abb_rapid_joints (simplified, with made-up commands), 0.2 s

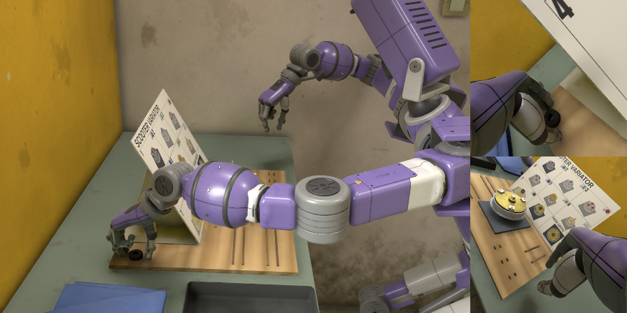R joints 141 84 -88 122 97 -65 5, 472 -271 149, 1 1 -100, 82 57 1, 14, tips 15 26 125, 15 67 125, 6 43 75, -10 40 66. L joints 121 35 -85 58 76 -53 14, 742 232 27, 0 0 -100, -98 19 0, 42, tips 15 -18 124, 23 -75 125, 7 -75 125, -10 -40 66. Torso joints 251. Base. Camera 441 1114 657, 9 -91 -40, -99 -11 2
T_ROB_R: MoveAbsJ [141.3,83.6,-88.4,121.7,97.0,-65.2,4.5], v10, fine, tool0;
T_ROB_R: g_MoveTo 14.0;
T_ROB_R: Set_thumb [14.7,26.2,124.7];
T_ROB_R: Set_index [15.2,66.9,125.2];
T_ROB_R: Set_middle [6.4,43.5,74.5];
T_ROB_R: Set_ring [-10.0,40.1,65.7];
T_ROB_L: MoveAbsJ [120.7,35.5,-84.9,58.2,76.3,-52.6,14.4], v10, fine, tool0;
T_ROB_L: g_MoveTo 42.2;
T_ROB_L: Set_thumb [15.1,-18.2,124.5];
T_ROB_L: Set_index [23.4,-75.4,125.1];
T_ROB_L: Set_middle [6.6,-75.4,125.1];
T_ROB_L: Set_ring [-10.4,-40.0,66.0];
Set_torso [250.8];
Set_base [0.0,0.0,0.0];

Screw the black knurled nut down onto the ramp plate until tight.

T_ROB_R: Set_thumb [14.5,26.1,124.7];
T_ROB_R: Set_index [15.0,66.9,126.0];
T_ROB_R: Set_middle [6.3,43.5,73.8];
T_ROB_R: Set_ring [-10.0,40.1,65.8];
T_ROB_L: g_MoveTo 32.0;
T_ROB_L: Set_thumb [15.1,-24.2,124.5];
T_ROB_L: Set_index [23.4,-71.4,125.0];
T_ROB_L: Set_middle [6.6,-70.4,125.1];
T_ROB_L: Set_ring [-10.2,-40.0,65.9];
